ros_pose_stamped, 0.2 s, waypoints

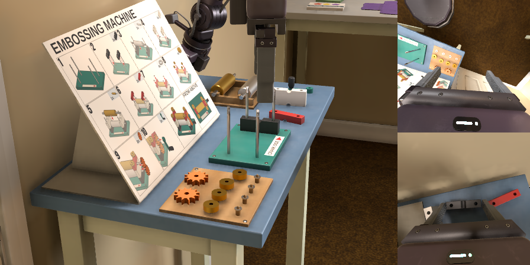R 622 -205 26, 42 -20 -88, -43 -90 0, 88. L 433 420 242, 0 0 -100, 0 100 0, 110. Base. Camera 470 1179 484, 6 -92 -39, -100 -6 -2
right_pose: {position: {x: 0.6216, y: -0.2048, z: 0.0260}, orientation: {x: 0.947, y: -0.213, z: 0.235, w: 0.053}}
right_gripper: {position: 0.0879}
left_pose: {position: {x: 0.4330, y: 0.4204, z: 0.2424}, orientation: {x: 0.000, y: -1.000, z: 0.001, w: 0.001}}
left_gripper: {position: 0.1100}
base: {forward: 0.0000, left: 0.0000, turn_left: 0.000}

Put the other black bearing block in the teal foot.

right_pose: {position: {x: 0.6220, y: -0.2049, z: 0.0294}, orientation: {x: 0.946, y: -0.212, z: 0.237, w: 0.056}}
right_gripper: {position: 0.0749}
left_pose: {position: {x: 0.4330, y: 0.4205, z: 0.2422}, orientation: {x: 0.000, y: -1.000, z: 0.001, w: 0.000}}
